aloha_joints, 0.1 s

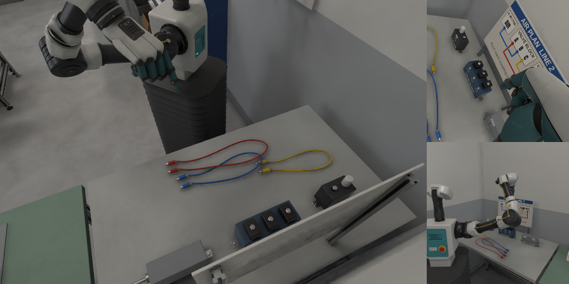R joints 54 118 105 120 -96 14, 249 -479 1355, 0 0 -100, 100 0 0, 72, tips 15 -12 123, 16 105 124, 6 44 75, -10 40 66, -21 39 60. Torso joints 317. Base. Camera 585 -808 1700, -30 52 -80, 88 47 -3
[0.934, 2.059, 1.839, 2.097, -1.671, 0.236, 0.75, 0.015, -0.012, 0.123, 0.016, 0.105, 0.124, 0.006, 0.044, 0.075, -0.010, 0.040, 0.066, -0.021, 0.039, 0.060, 0.317, 0.000, 0.000, 0.000]

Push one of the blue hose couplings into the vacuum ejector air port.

[0.931, 2.057, 1.840, 2.088, -1.669, 0.232, 0.74, 0.015, -0.012, 0.123, 0.016, 0.104, 0.124, 0.006, 0.043, 0.075, -0.010, 0.040, 0.066, -0.021, 0.039, 0.060, 0.317, 0.000, 0.000, 0.000]
